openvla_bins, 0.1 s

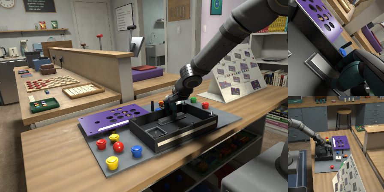R 111 84 751, 11 93 36, -48 -27 84, 11, tips 14 23 105, 13 54 105, 6 38 53. Base. Camera 358, -6 -95 -31

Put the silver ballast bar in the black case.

128 128 127 128 128 128 0 128 119 131 126 136 131 128 128 128 128 128 128
